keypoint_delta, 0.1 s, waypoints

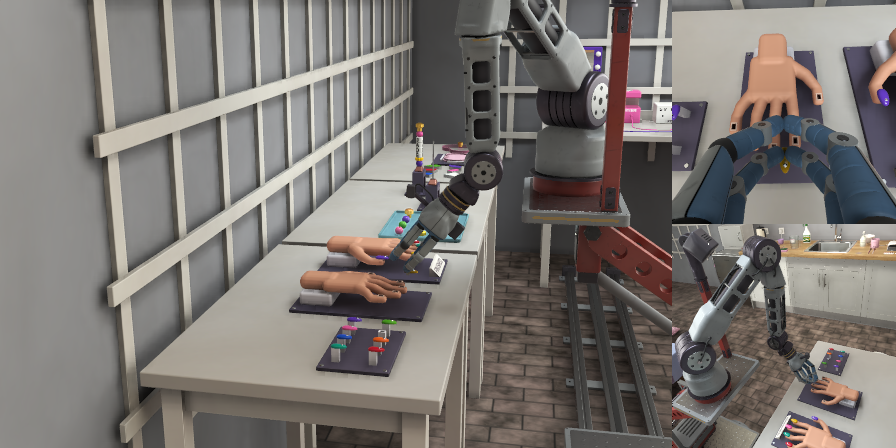R 129 505 1608, -61 78 14, 23 0 97, 0, tips 18 -6 146, 18 6 146, -18 9 147, -18 -8 146. Camera 606, 0 26 97, 100 2 0

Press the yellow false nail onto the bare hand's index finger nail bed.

R504509514499500496501500505t500502498i500497499m500495498r500505498
